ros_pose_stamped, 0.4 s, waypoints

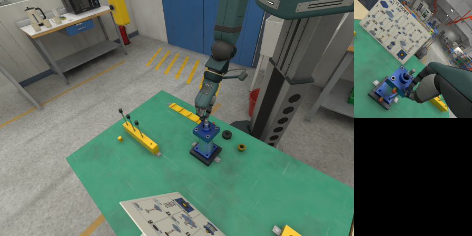R 438 389 183, 0 0 -100, 71 70 0, 2, tips 15 35 125, 16 60 125, 7 45 62. Base. Camera 514 822 645, 5 -69 -72, -99 4 -11
pose: {position: {x: 0.4378, y: 0.3891, z: 0.1827}, orientation: {x: 0.387, y: 0.922, z: -0.001, w: 0.001}}
gripper: {position: 0.0022}
thumb: {thumb_x: 0.0155, thumb_y: 0.0354, thumb_z: 0.1248}
index: {index_x: 0.0155, index_y: 0.0601, index_z: 0.1255}
middle: {middle_x: 0.0069, middle_y: 0.0449, middle_z: 0.0622}
base: {forward: 0.0000, left: 0.0000, turn_left: 0.000}

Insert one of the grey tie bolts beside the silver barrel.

pose: {position: {x: 0.4378, y: 0.3890, z: 0.1829}, orientation: {x: 0.387, y: 0.922, z: -0.001, w: 0.000}}
gripper: {position: 0.0074}
thumb: {thumb_x: 0.0152, thumb_y: 0.0308, thumb_z: 0.1247}
index: {index_x: 0.0145, index_y: 0.0647, index_z: 0.1254}
middle: {middle_x: 0.0069, middle_y: 0.0450, middle_z: 0.0622}
base: {forward: -0.0002, left: 0.0000, turn_left: 0.000}
